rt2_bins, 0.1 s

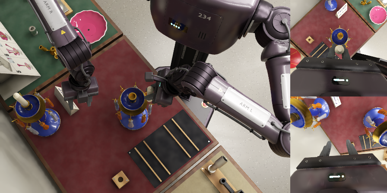R 441 -246 315, 29 -3 -96, -66 72 -22, 50. L 313 -43 356, 13 -48 -87, -97 -26 0, 19. Base. Camera 656 92 1387, -30 -13 -95, -44 90 2

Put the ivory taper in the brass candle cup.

0 133 122 128 128 125 128 139 127 123 127 128 128 129 255 128 128 128
